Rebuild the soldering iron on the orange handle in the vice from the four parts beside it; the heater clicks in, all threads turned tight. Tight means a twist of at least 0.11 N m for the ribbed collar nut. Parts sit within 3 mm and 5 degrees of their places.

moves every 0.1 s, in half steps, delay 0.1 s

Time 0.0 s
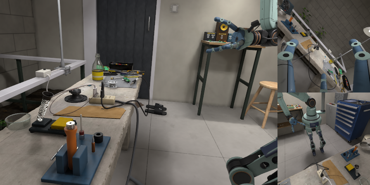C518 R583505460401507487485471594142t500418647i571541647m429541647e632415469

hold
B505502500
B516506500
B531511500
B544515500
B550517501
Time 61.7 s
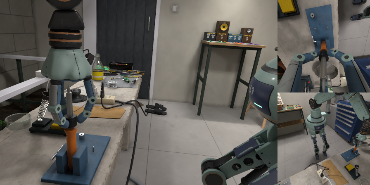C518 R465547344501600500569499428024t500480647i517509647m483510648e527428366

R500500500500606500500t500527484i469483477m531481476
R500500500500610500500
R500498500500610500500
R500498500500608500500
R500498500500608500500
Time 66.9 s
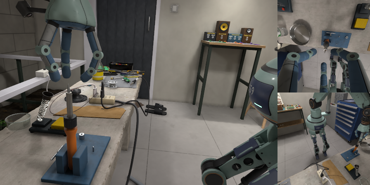C518 R467522344495599484551516584045t500470647i526515646m474515646e536410371

R522456510466500512500
R529460511466500512500
R533464512466500512500
R536468514466500512500
R539472513466498512500
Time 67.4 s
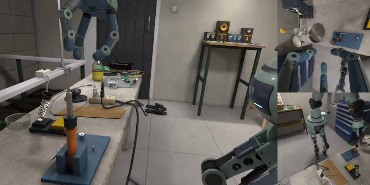C518 R474510346483588455548547574045t500470647i526515646m474515646e546397382

R542476512466498512500
R542482512466500512500
R542486512470500510500
R534490510477500509500
R518496505
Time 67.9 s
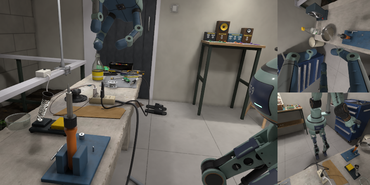C518 R485504349475569432541571557045t500470647i526515646m473515646e552392390

R506500502
R501500498498498499500
hold
hold
hold
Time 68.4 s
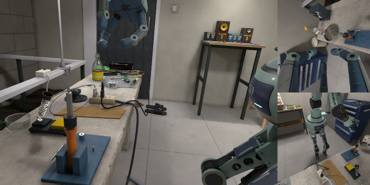C518 R486504349474566430540573555045t500470647i526515646m474515646e552392391

hold
hold
hold
hold
hold
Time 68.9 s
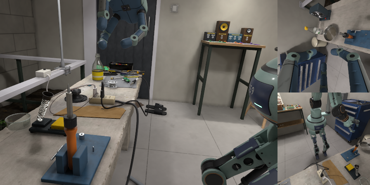C518 R486504349474567430540573555045t500470647i526515646m474515646e552392391

hold
hold
hold
hold
hold
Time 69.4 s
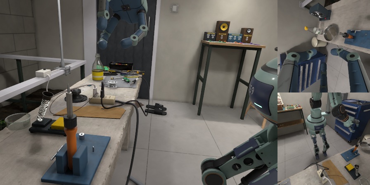C518 R486504349474567430540573555045t500470647i526515646m474515646e552392391

done
